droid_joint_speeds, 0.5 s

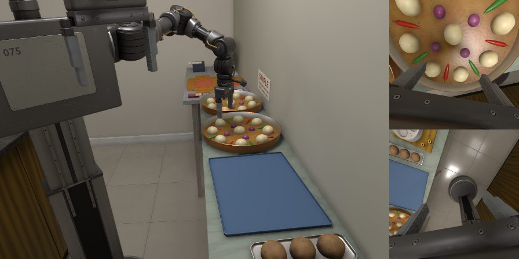R joints 149 -16 -132 79 -33 65 -162, 480 63 487, 0 0 -100, 0 -100 0, 110. L joints 77 127 -107 108 -62 -2 94, 53 681 123, 0 1 -100, 41 -91 -1, 110. Torso joints 922. Base. Camera 909 -89 578, -74 51 -43, 59 81 -6

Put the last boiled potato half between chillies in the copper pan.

[0.01, 0.00, 0.00, -0.01, 0.00, 0.01, 0.00, 0.00, -0.01, -0.01, 0.10, 0.57, -0.12, -0.21, 0.55, 0.00, -0.004, 0.000, 0.000, 0.000]
